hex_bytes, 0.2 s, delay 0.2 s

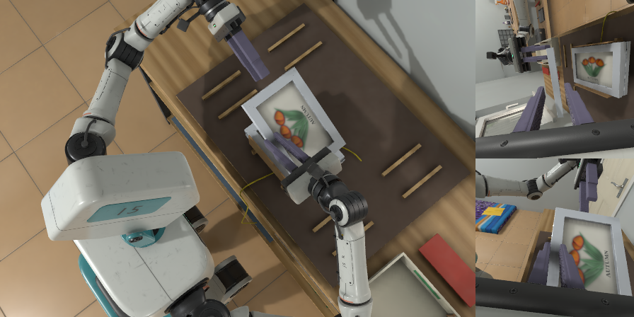R 26 1110 386, -56 42 71, 79 0 62, 17. L -4 1065 541, 56 42 -72, -28 91 32, 39. Base. Camera 2160, -5 95 30, 100 5 0

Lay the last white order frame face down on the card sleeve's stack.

800800800800800800FF08007FB898800800800B2C800800800
